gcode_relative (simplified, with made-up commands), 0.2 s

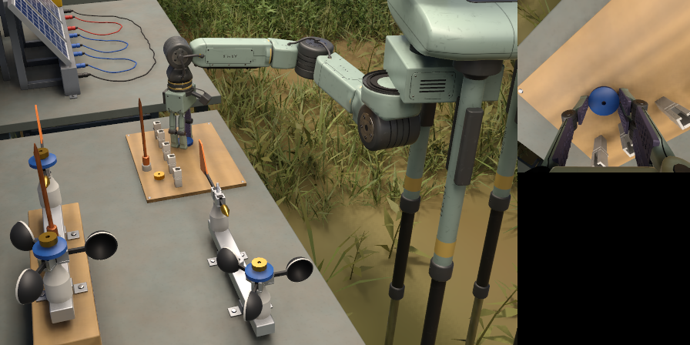R 713 -294 19, 0 0 -100, 39 92 0, 48. Base. Camera 587 1330 859, -4 -86 -51, -100 5 -1

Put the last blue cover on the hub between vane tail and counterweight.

G91 G1 X0.0 Y0.0 Z26.0 A0.0 B0.0 C0.0 S39.8
